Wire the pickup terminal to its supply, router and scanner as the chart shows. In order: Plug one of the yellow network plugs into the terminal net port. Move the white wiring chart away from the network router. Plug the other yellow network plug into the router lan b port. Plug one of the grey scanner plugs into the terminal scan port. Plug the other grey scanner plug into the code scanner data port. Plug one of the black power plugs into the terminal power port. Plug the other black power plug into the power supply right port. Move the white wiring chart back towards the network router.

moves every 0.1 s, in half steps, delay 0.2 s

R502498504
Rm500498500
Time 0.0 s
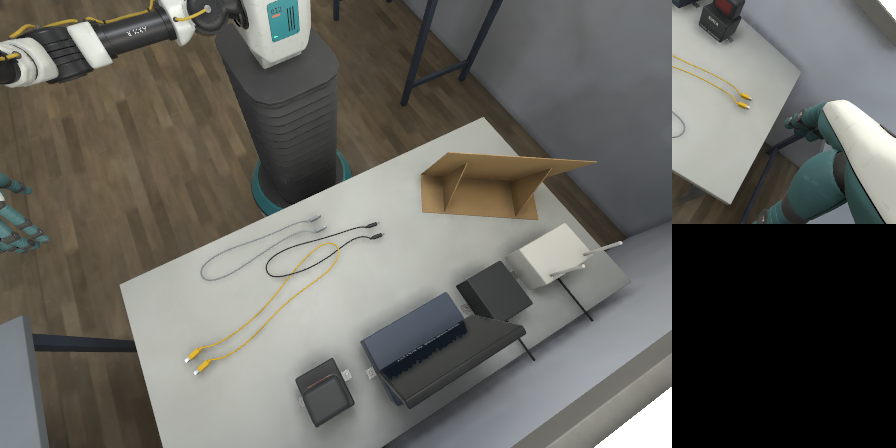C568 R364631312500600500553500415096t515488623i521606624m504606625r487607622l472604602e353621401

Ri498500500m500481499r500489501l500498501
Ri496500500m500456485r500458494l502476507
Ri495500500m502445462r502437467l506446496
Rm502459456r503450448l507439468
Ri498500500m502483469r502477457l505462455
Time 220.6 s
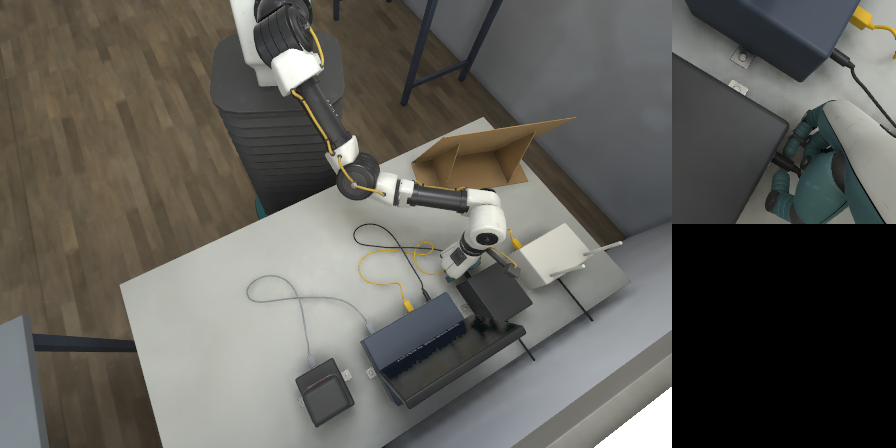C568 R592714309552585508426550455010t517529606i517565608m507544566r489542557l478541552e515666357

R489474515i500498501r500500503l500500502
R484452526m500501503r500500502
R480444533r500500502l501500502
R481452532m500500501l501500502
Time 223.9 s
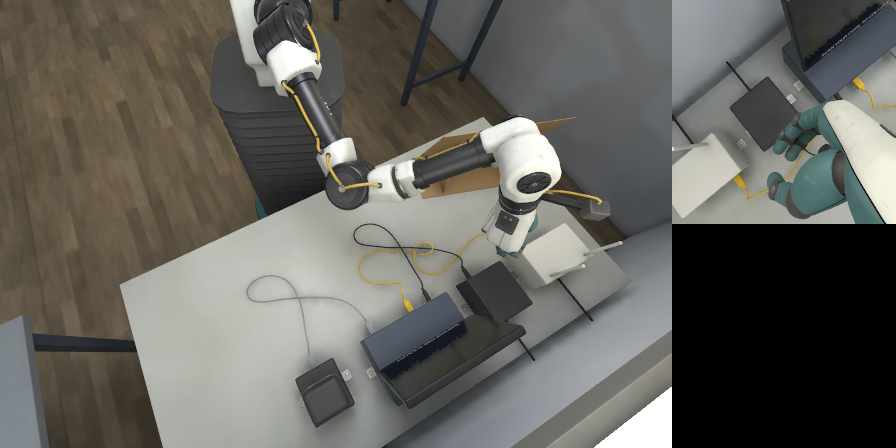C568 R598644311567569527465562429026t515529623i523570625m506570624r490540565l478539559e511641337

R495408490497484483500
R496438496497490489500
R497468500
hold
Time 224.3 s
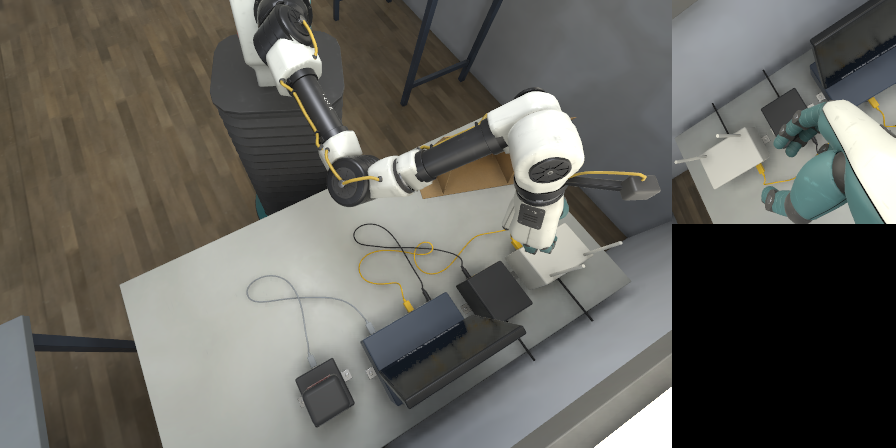C568 R597625309571562534482563425040t515519624i524574625m506574625r490540566l478539560e512634336

hold
hold
hold
hold
hold
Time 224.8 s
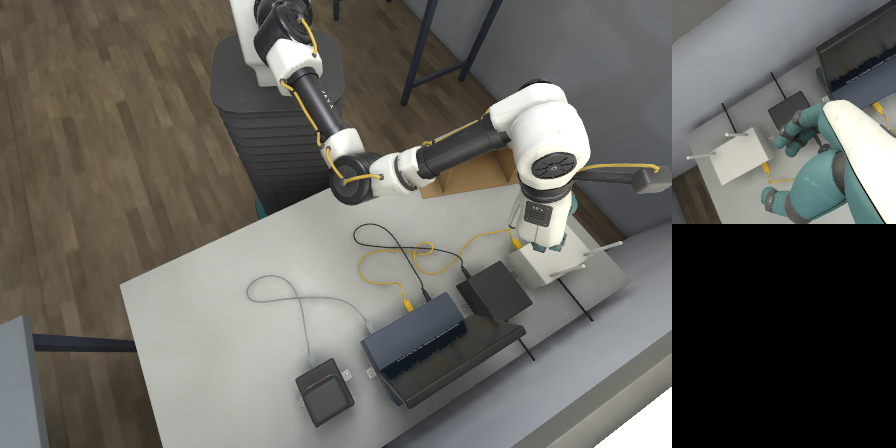C568 R597623308571561535483563424040t515519624i524574625m506574625r490540566l478539560e513634336

R496496504
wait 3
B500500501
B497503508
B493509522
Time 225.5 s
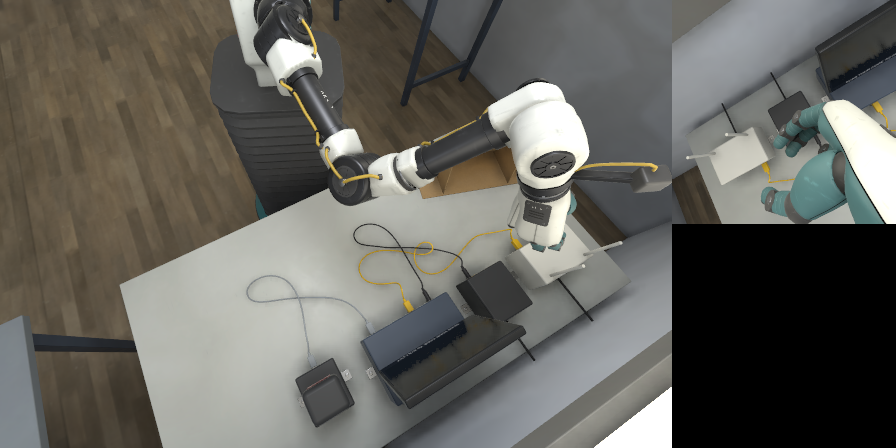C568 R597623309571561535483563424040t515519624i524574625m506574625r490540566l478539560e512634336

R497494506 B487516539
B482522553
B478526564
B476528570
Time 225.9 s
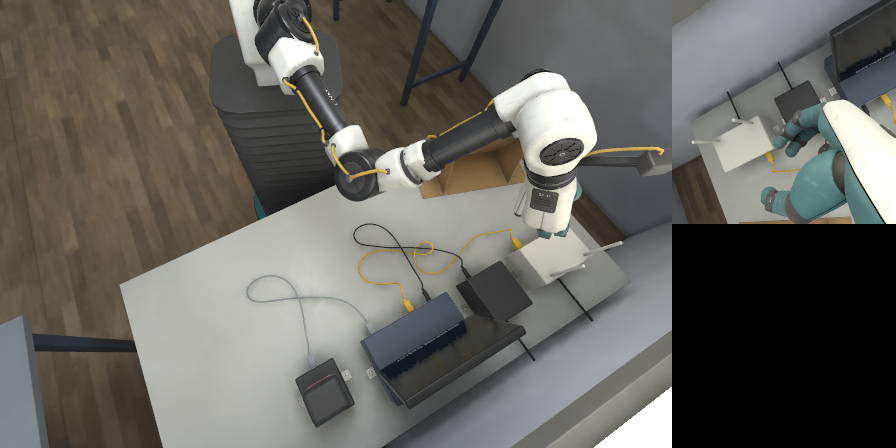C568 R603624319569561539488563423040t515519624i524574625m506574625r490540566l478539560e516634341

B474529575
B475529573
B477527568
B480523559
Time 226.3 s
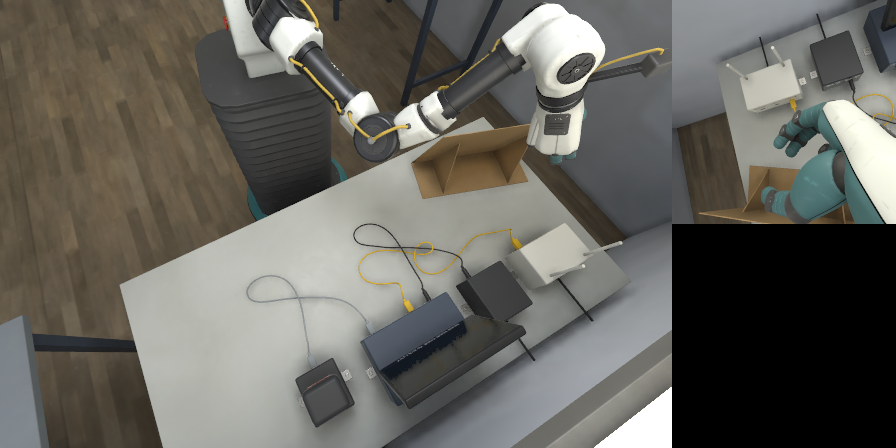C568 R614623359560561552503563422040t515519624i524574625m506574625r490540566l478539560e525634364

B484518547
B490512530
B496506514
hold
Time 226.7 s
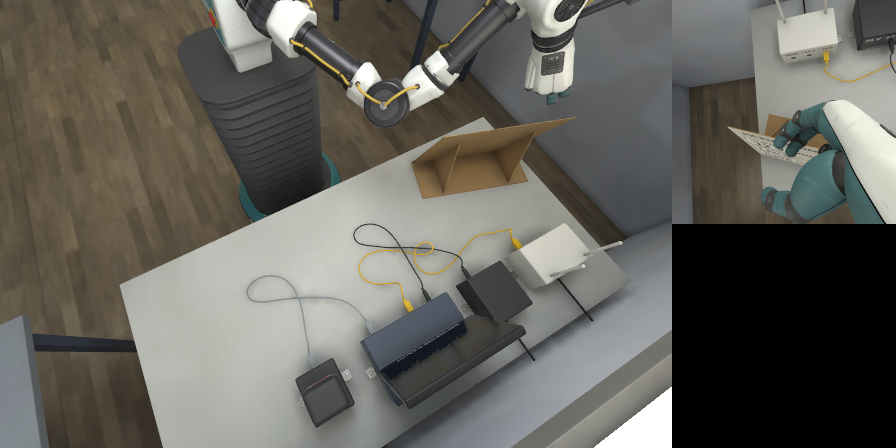C568 R618623398550561562517563424040t515519624i524574625m506574625r490540566l478539560e530634387

hold
hold
hold
hold
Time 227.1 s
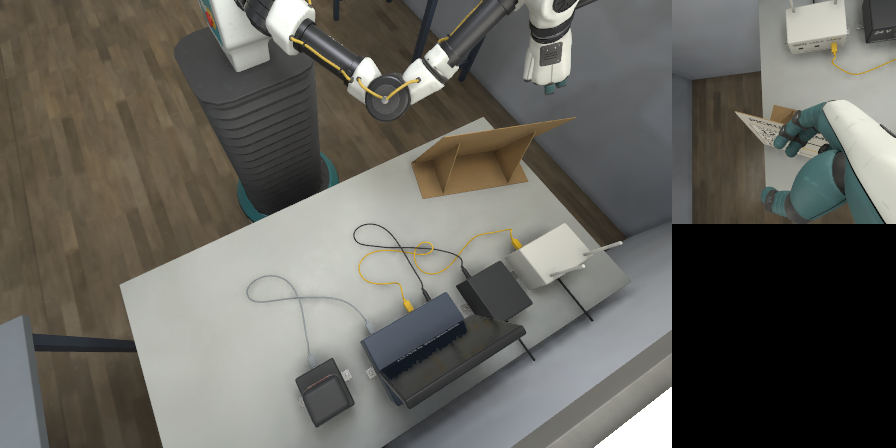C568 R619624400549561562518563425040t515519624i524574625m506574625r490540566l478539560e531634388

hold
hold
hold
R495508490493496502500
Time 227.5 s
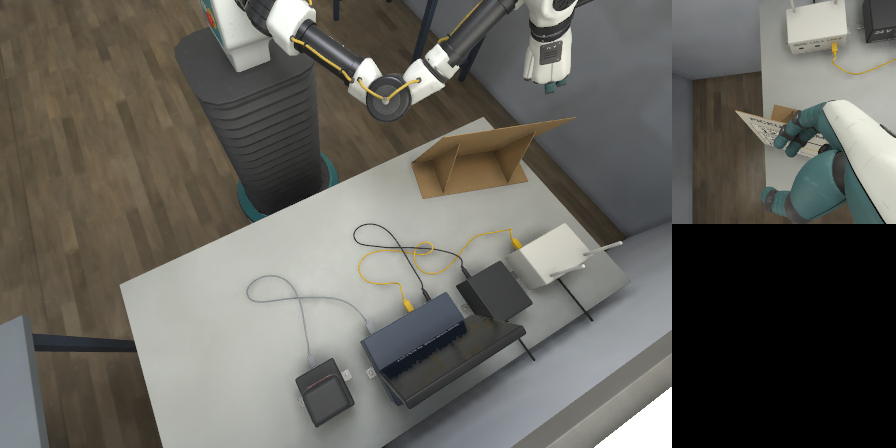C568 R619623400549561562518563424040t515519624i524574625m506574625r490540566l478539560e531634388

R492522479485494505500
R487538466475490509500
R484550461468488511500
R483560460465486514500
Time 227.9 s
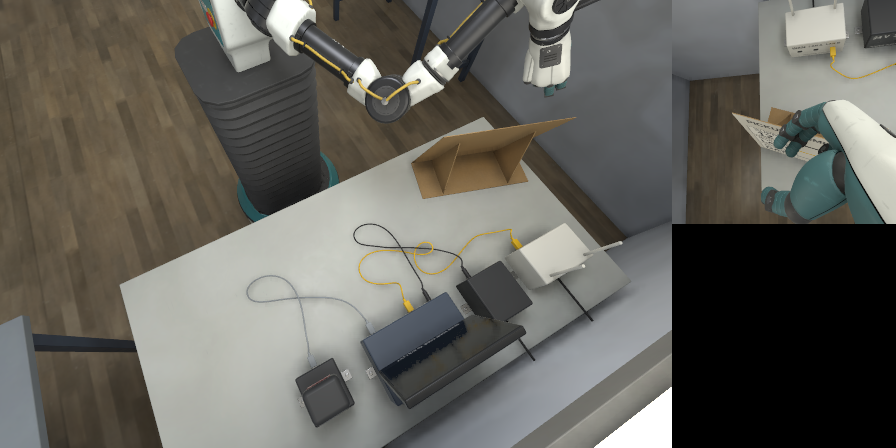C568 R618626398546565560519559421040t515519624i524574625m506574625r490540566l478539560e529634386

R483568465467486515500
R485576475471488517500
R487576485474490517500
R491566495481492512500
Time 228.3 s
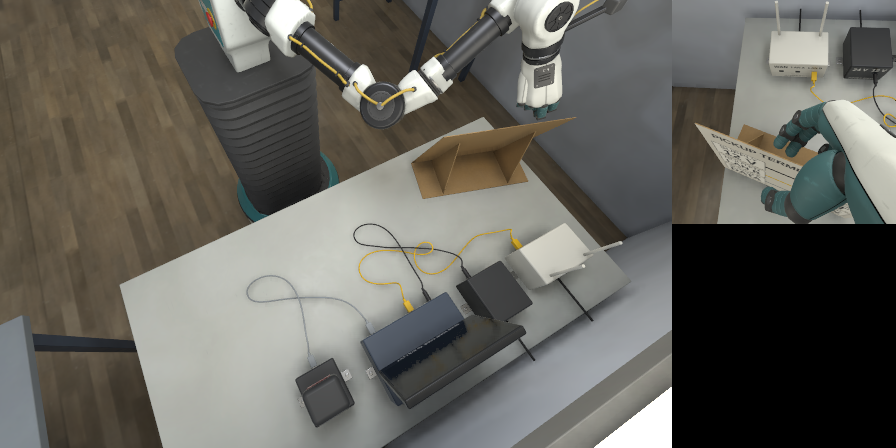C568 R616637391536579549522544413040t515519624i524574625m506574625r490540566l478539560e527636384

R494552500488494510500
R496528502
hold
hold
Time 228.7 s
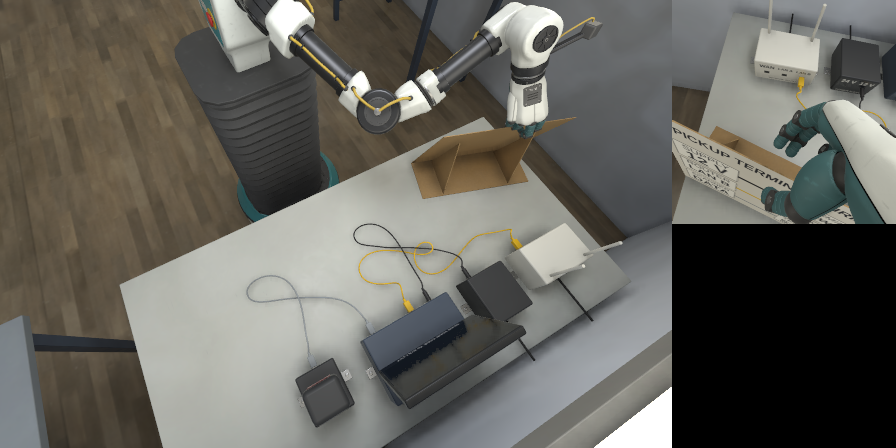C568 R614652388525588539523534409040t515519624i524574625m506574625r490540566l478539560e525642384

hold
R490516502499496499500
R486536503499492499500
R485548508
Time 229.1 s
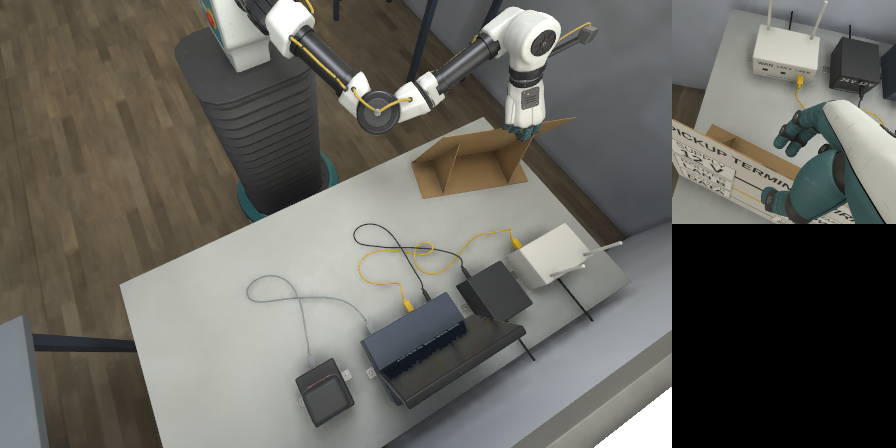C568 R614653388525589539523534409040t515519624i524574625m506574625r490540566l478539560e525642384

R489540512
R493530513
R496520510
R497510506
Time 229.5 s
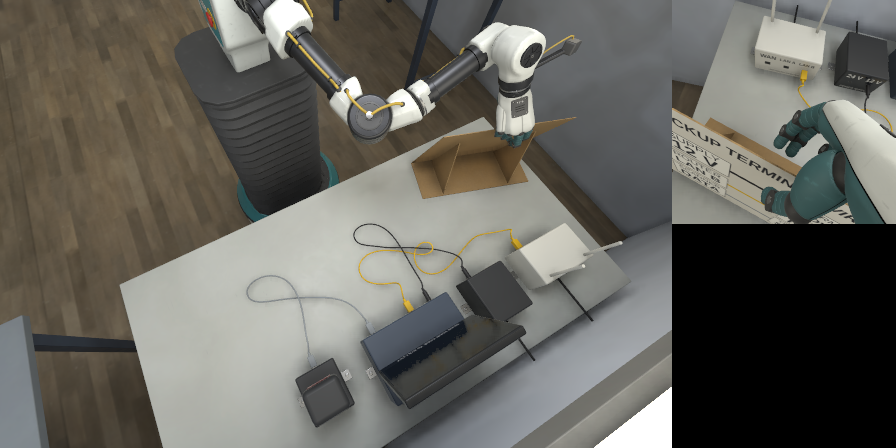C568 R612661389524589540527533409040t515519624i524574625m506574625r490540566l478539560e518640376

hold
hold
Rt500506500i500495500m500495500
hold
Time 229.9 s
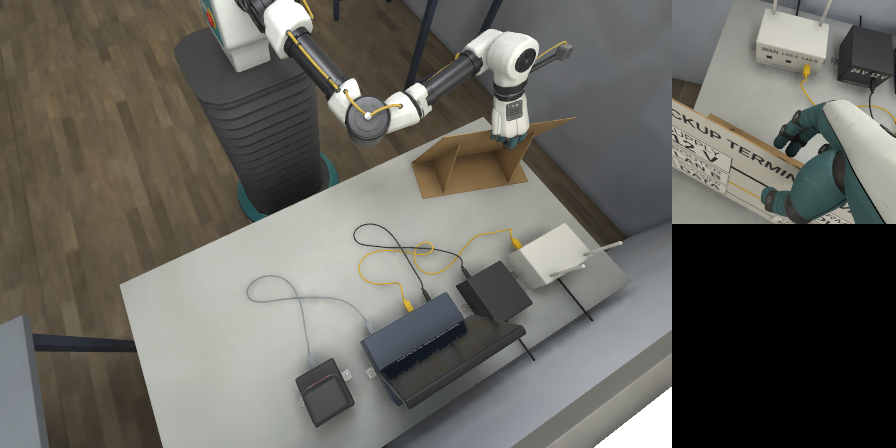C568 R612664390524589540527533409040t515519624i524574625m506574625r490540566l478539560e518641376

Rt500506500i500495500m500495500
Rt500505500i500495500m500495500
Rt500504500i500495500m500495500
Rt500504500i500495500m500495500
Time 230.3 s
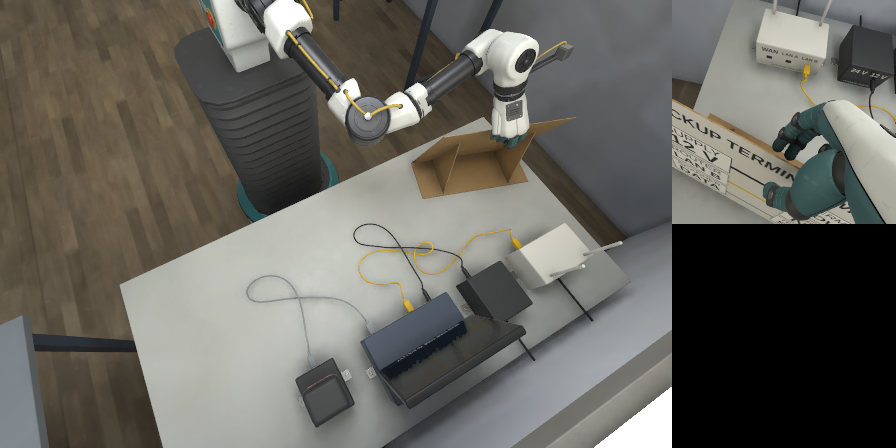C568 R612664390524589540527533410030t515525624i524570625m506569625r490540566l478539560e518641376

Rt500504500i500495500m500495500
Rt500504500i500495500m500495500
Rt500504500i500495500m500495500
Rt500505500i499495500m500495500
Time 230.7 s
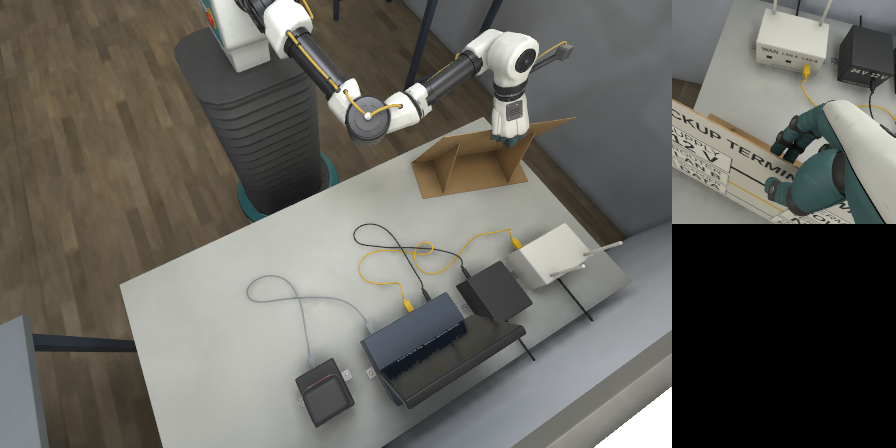C568 R612664390524589540527533410019t515530624i524564625m506563626r490540566l478539560e518641376

Rt500505500i499495500m500495500
Rt500505500i500495500m500494500
Rt500505500i500495500m500494500
Rt500505500i500494500
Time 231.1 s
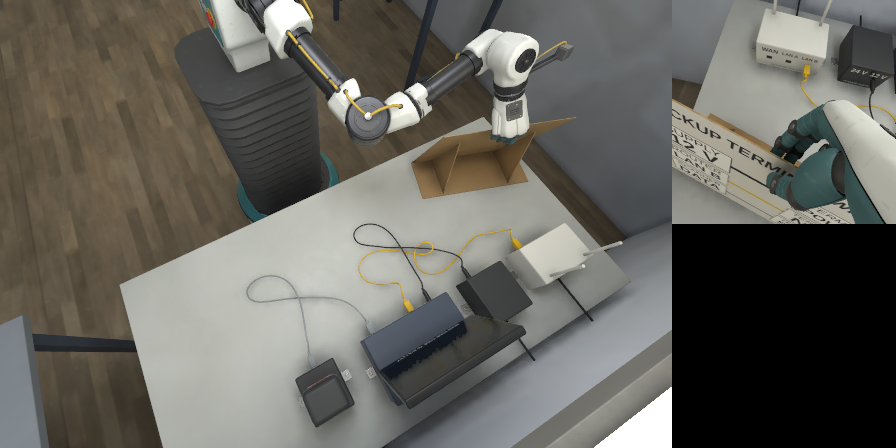C568 R612664390524589540527533410007t515535625i524557625m506557626r490540566l478539560e518641376

Rt500505500i500500499
Rt500506498i499497499m500497498
Rt501517493i498492496m499492495r500500497l501500498
Rt503525488i497486494m499487492
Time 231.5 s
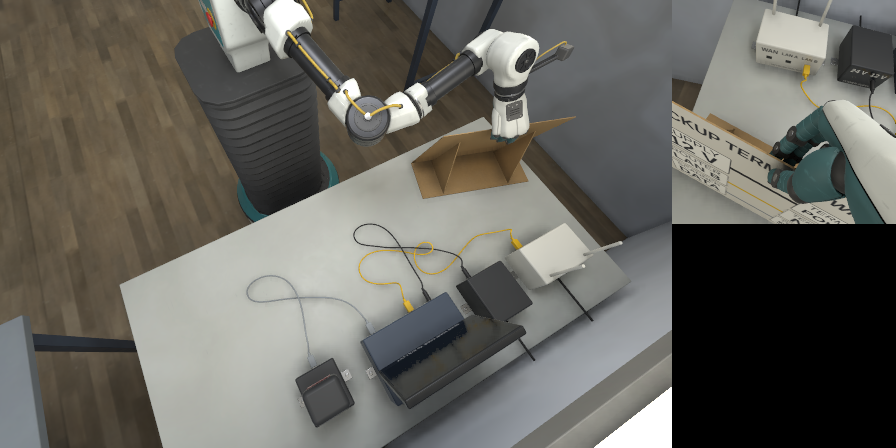C568 R612664390524589540527533409000t515539625i524554626m506552626r490540566l478539560e518640376

Rt503526487i496486493m499486492r500500497l501501497
Rt503527487i496486494r500500497l501501497
R496490502
R497482503r500500497l500500498
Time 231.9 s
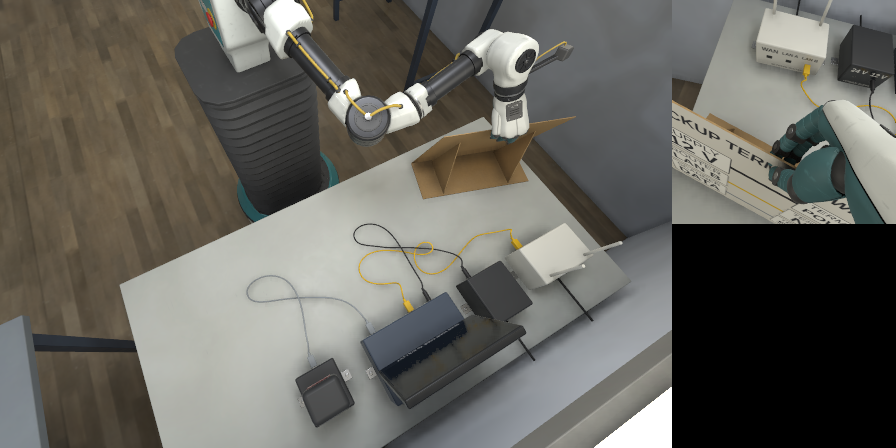C568 R612664390524589540527533409000t515541624i523553625m506552625r490540563l479540557e518641376

R497466500r500500497l500500498
R499448499501500501500
R499442480501506501500r500501497l500501498
R503456453503516500500
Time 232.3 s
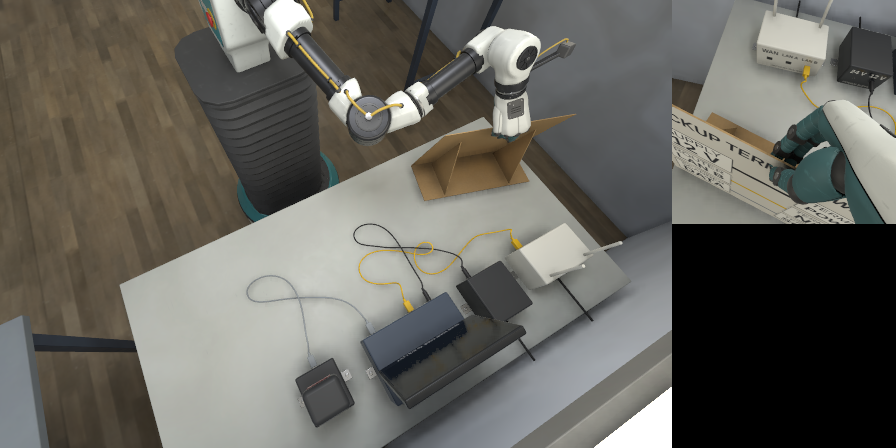C568 R612662390524589540527533410000t515541624i523553625m506552625r490540560l479540554e519641377

R506474426500526500500
R507488411500530500500r500501499l500501498
R506500418500528500500
R505514430499524499500
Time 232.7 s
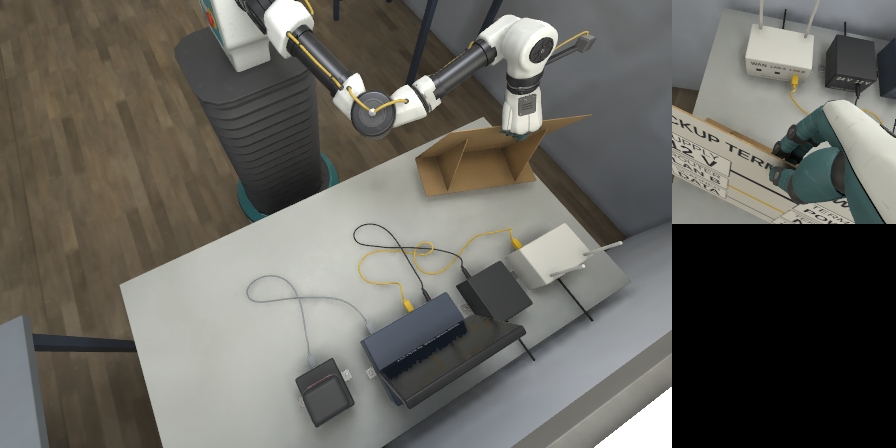C568 R613654380528588538516534407000t515541624i523553625m506552625r490541557l478541552e522638379

R501526452499516499500r500501499
R499532477
R496530493
R496524502500502500500
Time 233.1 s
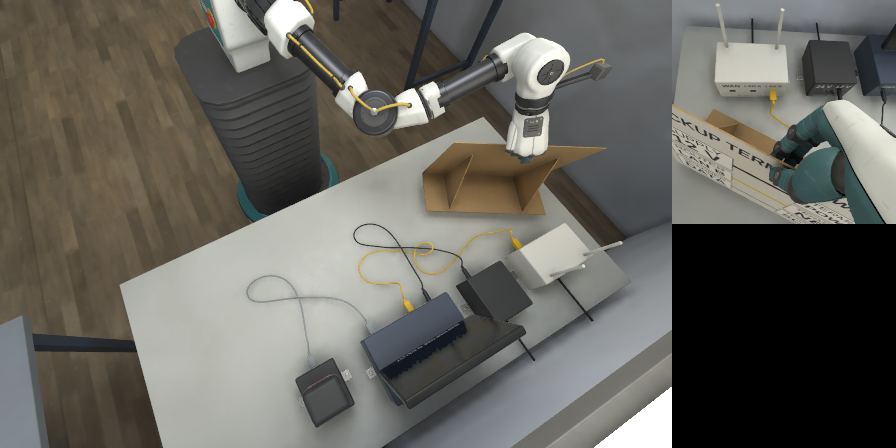C568 R615658368533588533503534406000t515541624i523552625m506552625r490542556l478542551e522638379

R496516502
R496512502
R496506502
hold
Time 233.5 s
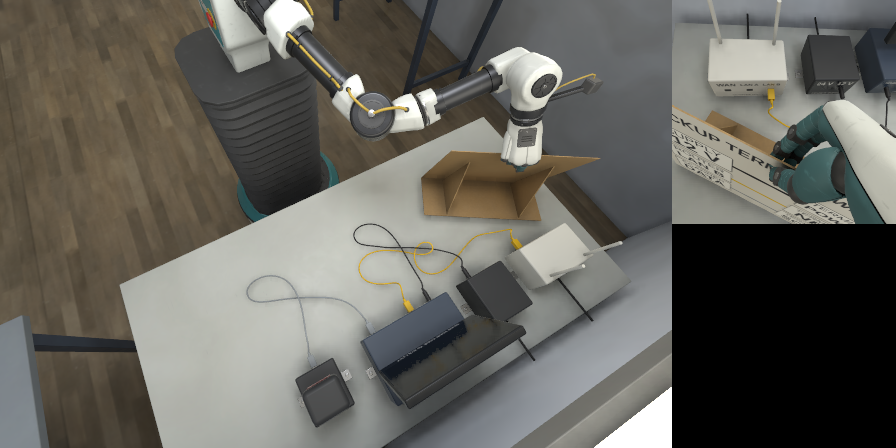C568 R615663368533589533502534406000t515541624i523552625m506552625r490543556l478542550e520639378

hold
Rt501514495i499493498m500493497
Rt499500500i500499500m500499500
Rt500498500i500502500m500502500
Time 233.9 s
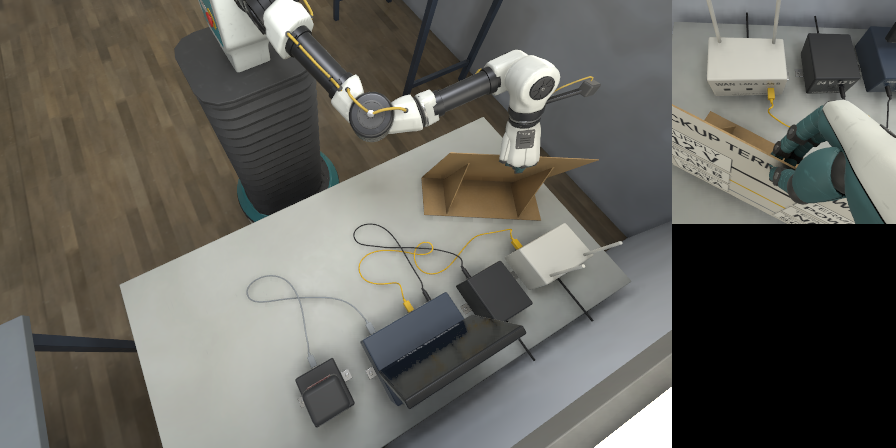C568 R615664367533588533502534406000t515541624i523552625m506552625r490543556l478542550e520639378

Rt500496500i500504500m500504500
Rt500491499i501511499m500512499r500499502l500499501
Rt500487499i500515499m500516499r500497503l501498505
Rt500491500m500511500r500498506l500499504
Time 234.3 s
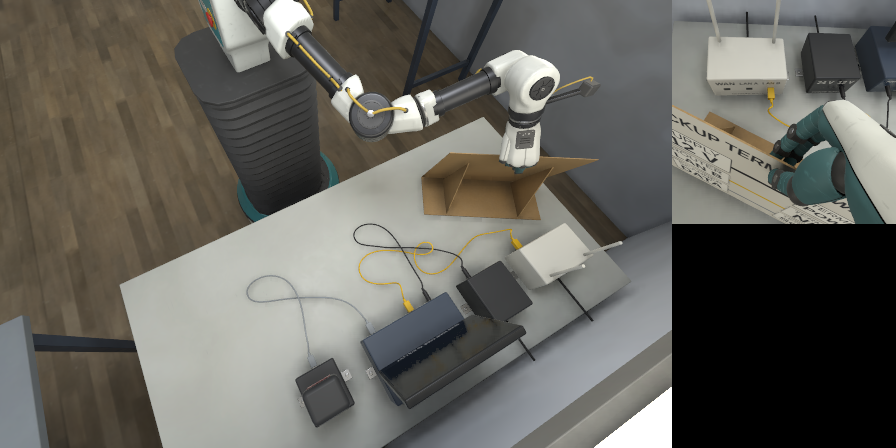C568 R615664368533588533502534406003t515537624i524556626m506555625r490543556l478542550e520639378

Ri499506500r500499504l501498504
Ri500500501m500500501r500500503l501499504
Rr500500502l501499504
R497486497r500500502
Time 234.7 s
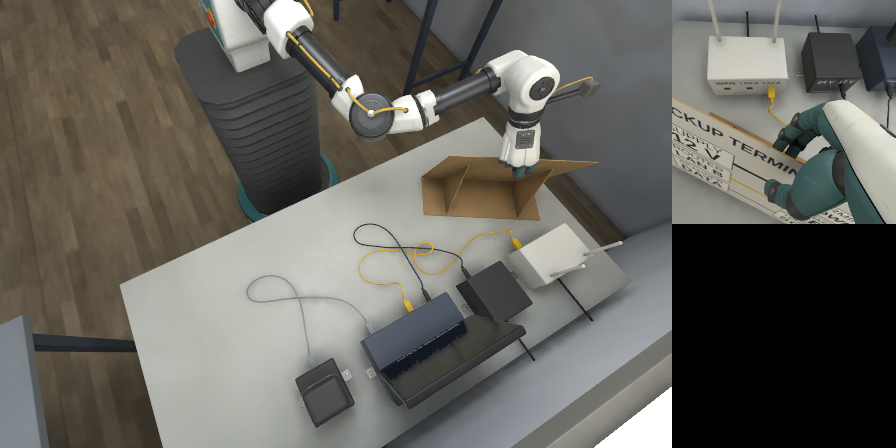C568 R615664368533588533502534406027t515526624i523569625m506568625r490540561l478539556e520639378

R495470490r500500502
R493446490t500488500i500511500m500512500r500500502l500500501
R488426492t500476500i500523500m500524500r500500502
R483424503t500467500i500533500m500533500
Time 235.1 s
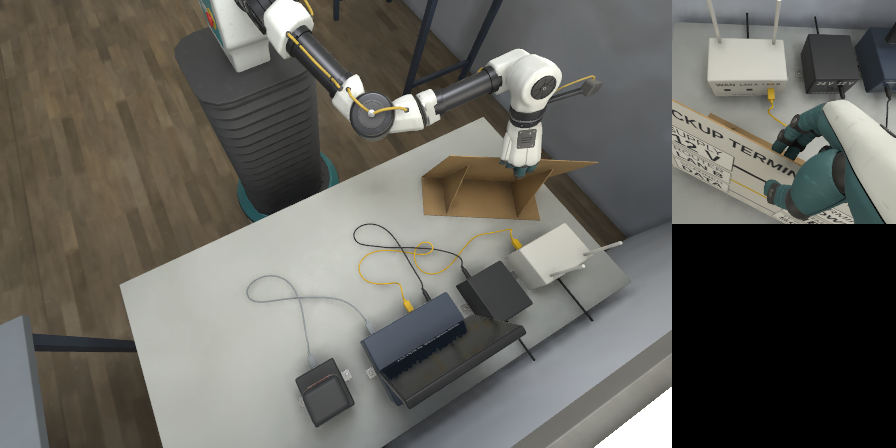C568 R615661367533588533502534406027t515526624i524568626m506568626r490540564l479539559e521638378

R479438516t500472498i500527498m500527499
R480456525
R484468523
R489480517m500502500
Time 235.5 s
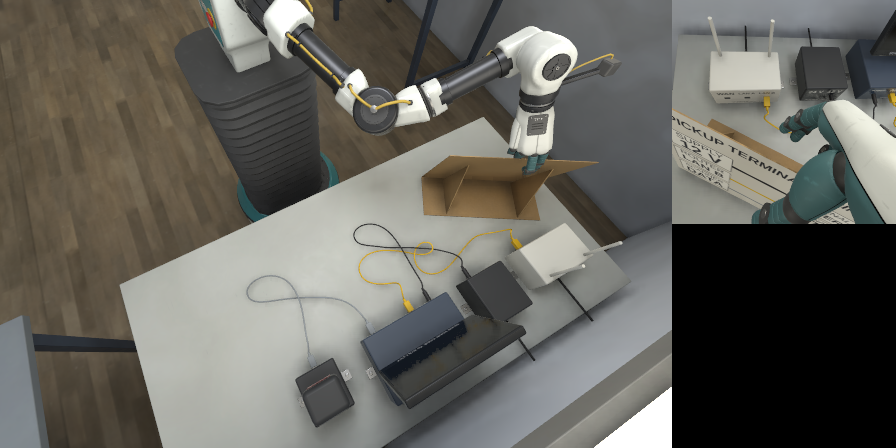C568 R613649368533588533502534406096t515491624i524602625m506603626r490540566l479539559e523634378

hold
hold
R496498502
hold
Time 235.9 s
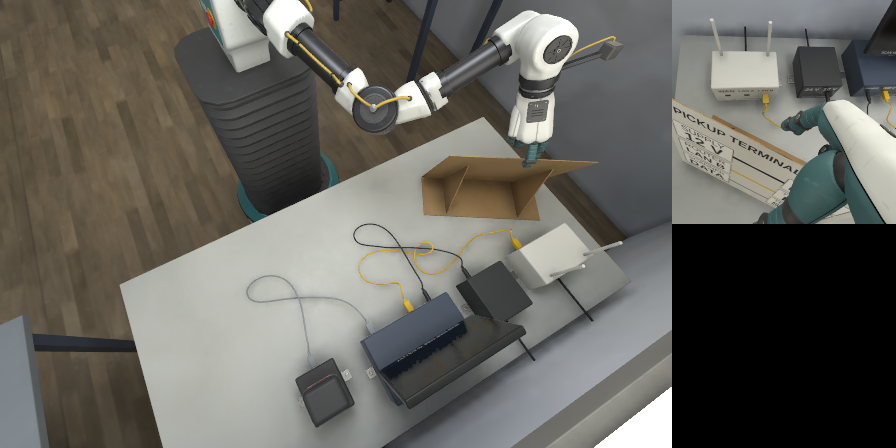C568 R611646370533588533502534406096t515488623i524602626m506607625r490540566l479539559e523634378

hold
hold
hold
hold
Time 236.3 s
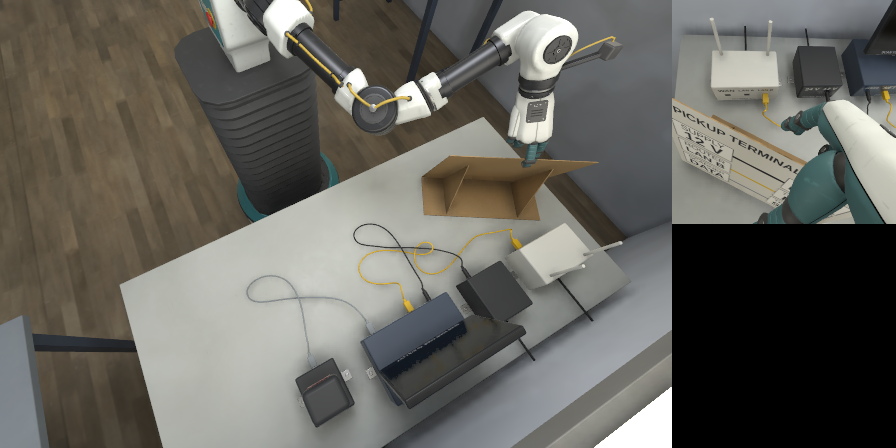C568 R611646370533588533502534406096t515488623i524603625m506607625r490540566l479539559e522634378

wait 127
Ri498502499m500491500
Ri496502499m499470494
Ri493502499m499447474
Ri494503498m500450453
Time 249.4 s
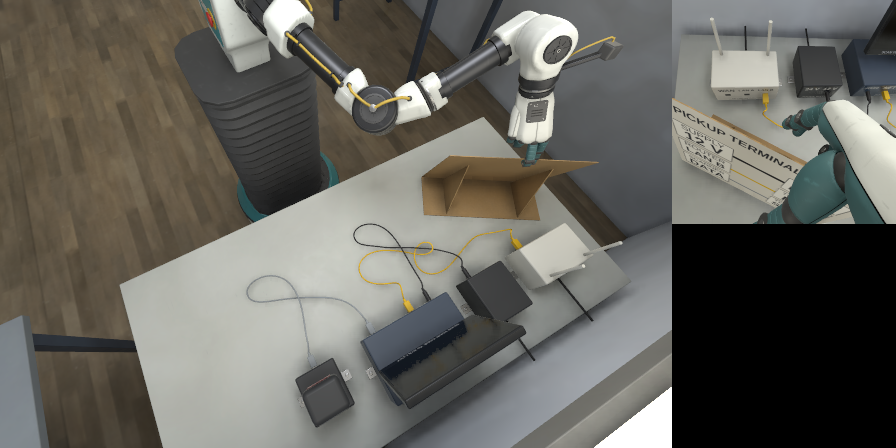C568 R611646370533588533502534406096t515488623i522603625m506594625r490540566l479539559e522634378

Ri497502499m500471459
Ri498502499m501491477
Rm501498493
Ri499502499m500499497
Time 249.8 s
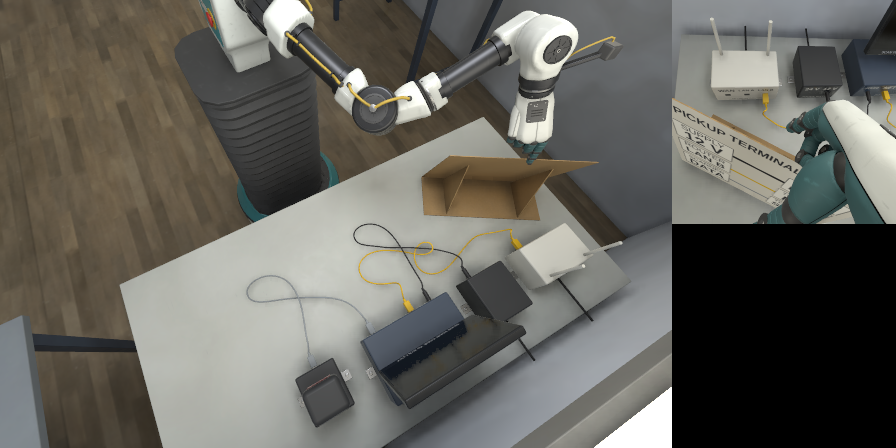C568 R611646370533588533502534406071t515488623i516603625m506545579r490540566l479539559e522634378

Rm500500498
hold
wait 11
R500478508505500494500t500513502i500493501
R506458517511500488500t500517500i500488501
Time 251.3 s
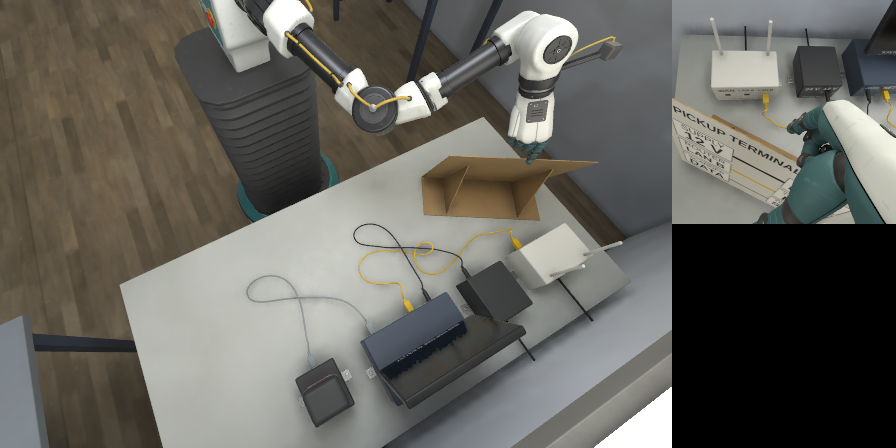C568 R611646370533588533502534406070t515488623i515602625m506544575r490540566l479539559e522634378

R509432528518500481500t500516497i500490500
R510420534522500479500t500512490
R505424532521502481500t501512484i500494489
R501440525515502487500t501510486i500490483
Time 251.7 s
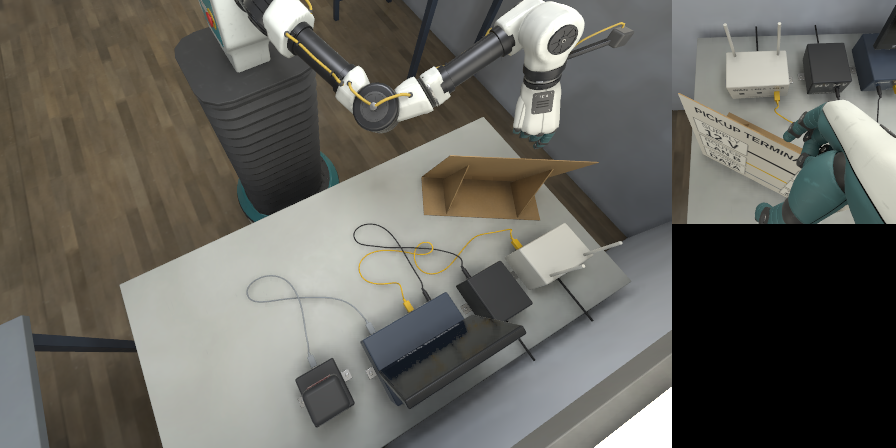C568 R614636375541581541506543410044t515507620i515590626m506544575r490540566l479539559e523631378

R498466517t501512492i501490484
Rt500510497i501490491
R497496503t500505499i501489497
Ri501494499
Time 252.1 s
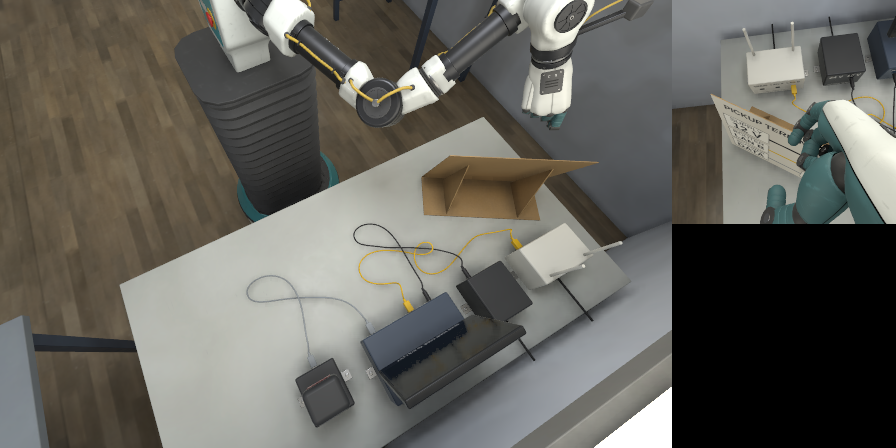C568 R614628378546576546508548413023t517522607i516577608m506544575r490540566l479539559e525630380

Ri500495500
Ri500497500
Rt500503500i500498500
Rt500501500i500498500 B501499495
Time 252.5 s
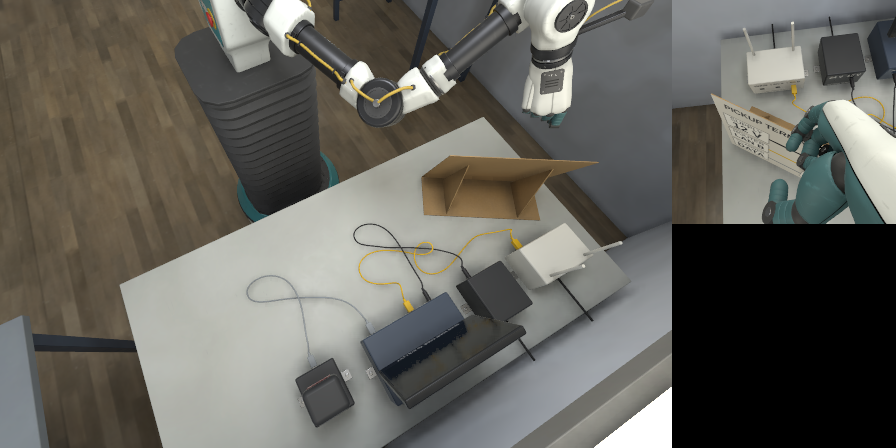C568 R614628378546576546508548413018t516523606i517569608m506544574r490540566l479539559e525630380

Rt501506499i501494498m500500498r500501499l500500499 B501496486
Rt500501499i500498499m500500499r499500500l500501500 B502493474
Rt501501500i500501500m500500501r500500501l500500501 B503491463
Rt500499501m500500501r500500501l500500501 B505488452
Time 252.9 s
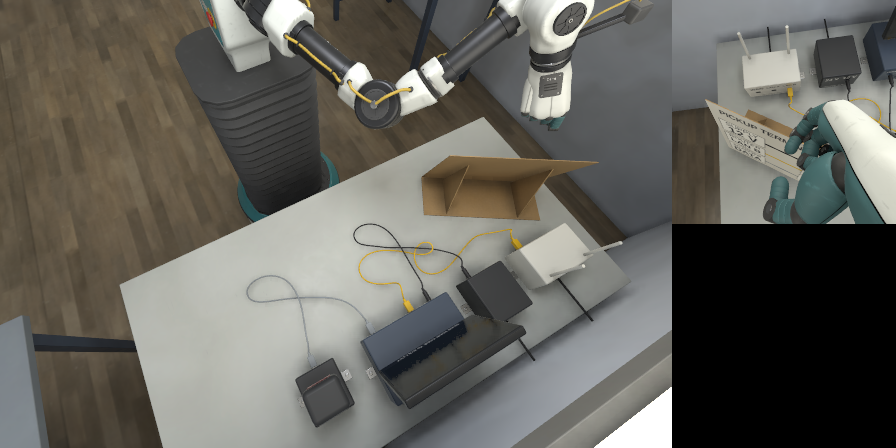C568 R612628371548576544505548412012t517527606i518564607m506544573r490540565l479539559e523630376

B505486443
B506484435
B506482428
B506480424
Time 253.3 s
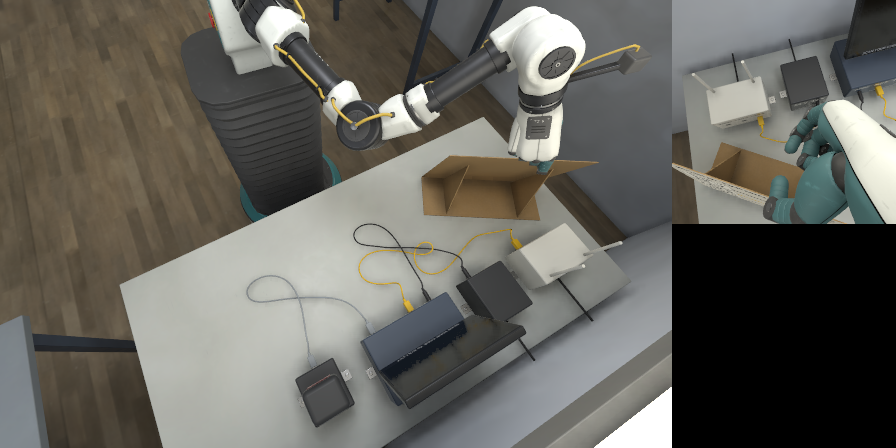C568 R599628341554576536491548413014t517526606i517567607m506544574r490540566l478539560e511630359

B506479419
R496496502501500499500 B507479418
B507479416
B507479417
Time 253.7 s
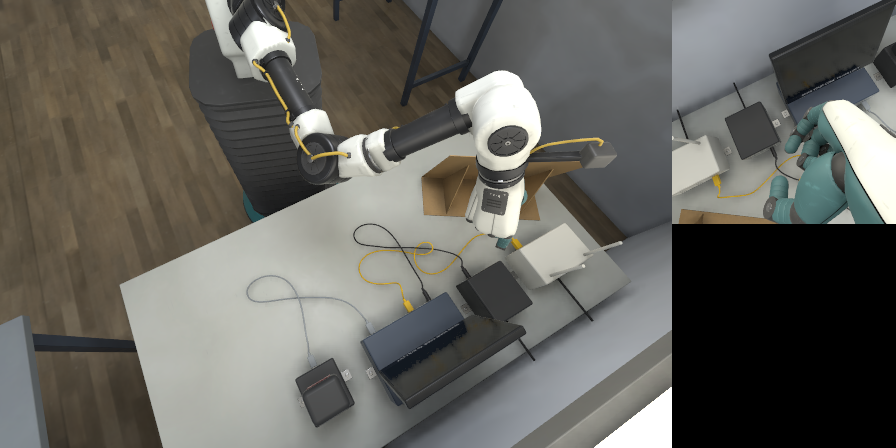C568 R571628301561576524472549417014t517526607i517567607m506544574r490540566l478539560e491630339

B506481422
B506482426
B505483432
B505485440
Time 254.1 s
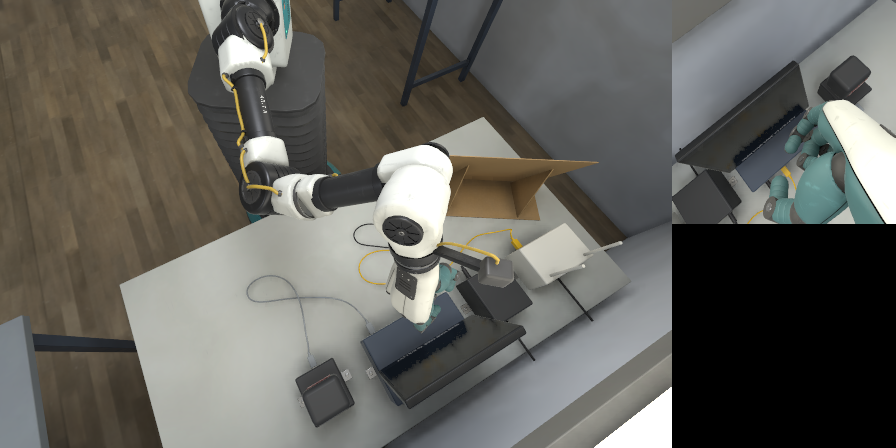C568 R535628269565575509454549426014t517526607i517567607m506544574r490540566l478539560e465630324

B505487448
B504490458
B503492469
B502495481
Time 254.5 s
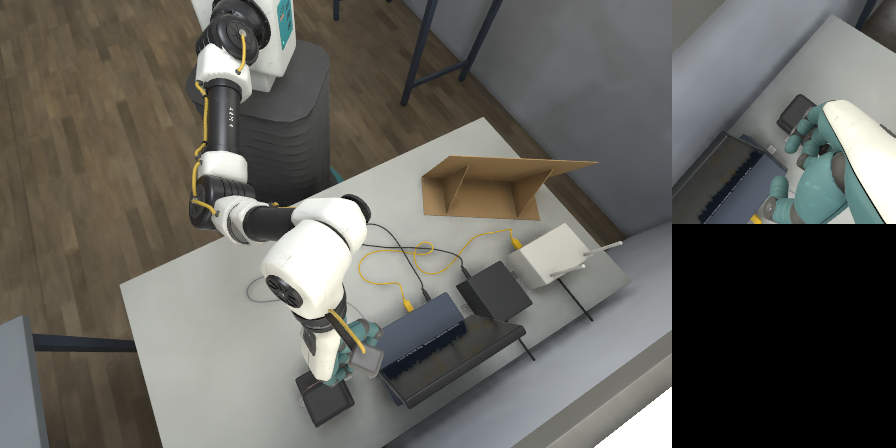C568 R507628253566575499443549434014t517526607i517567607m506544574r490540566l478539560e446630318

B501498492
hold
hold
hold
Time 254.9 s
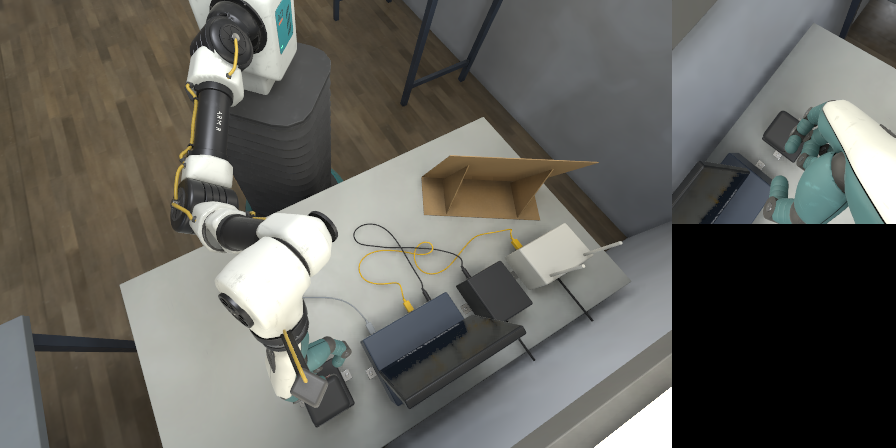C568 R501628250566575497441549436014t517526607i517567607m506544574r490540566l478539560e442630317

hold
hold
R500520506499502507500
R502546510498506514500
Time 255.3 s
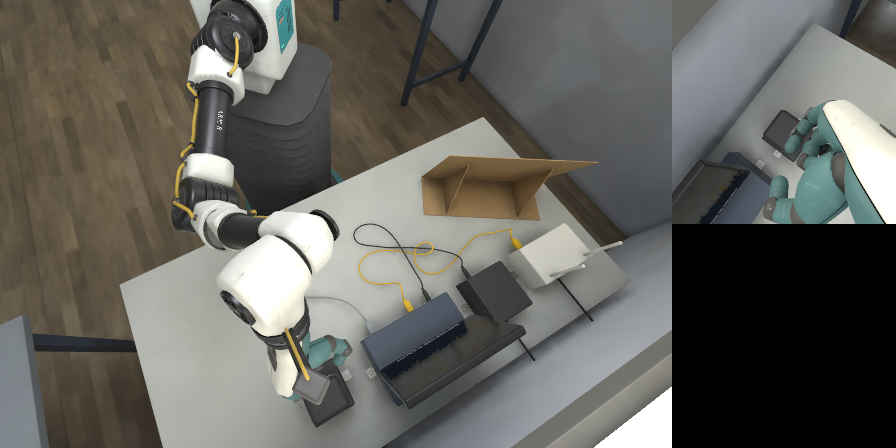C568 R501628250566575497441549436014t517526607i517567607m506544574r490540566l478539560e442630317

R501578514495510523500
R496594519494514527500
R490604523493514529500
R487608526493514529500
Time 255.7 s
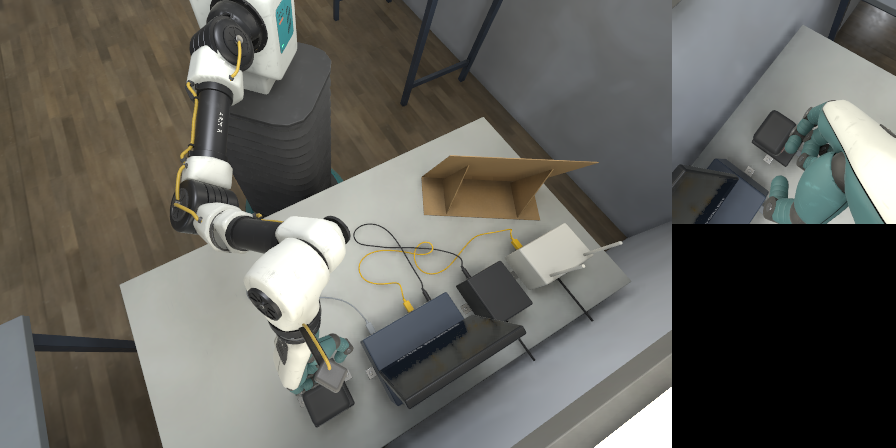C568 R501638251558581492433541438014t517526607i517567607m506544574r490540566l478539560e441632317

R480604528492512526500
R477604531494512524500
R470602527494512524500
R467602527494512521500
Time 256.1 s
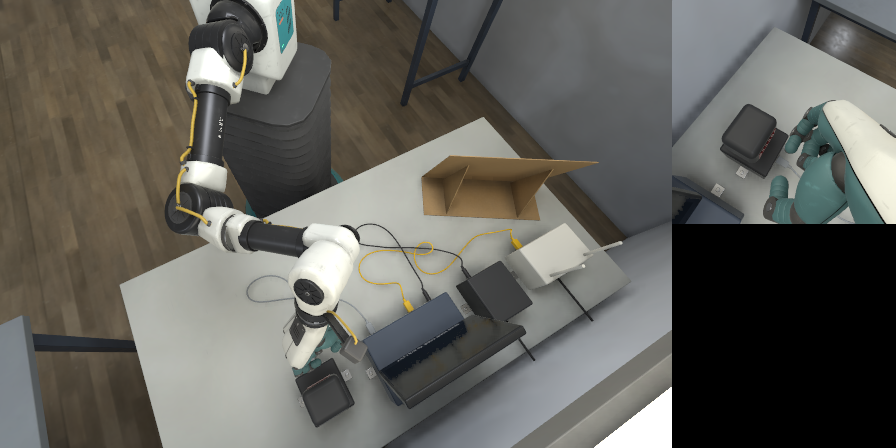C568 R498660255541590484422525443014t517526607i517567607m506544574r490540566l478539560e436639320

R464602521492510520500
R462602517492510517500
R461604510491510513500
R461604507490510510500
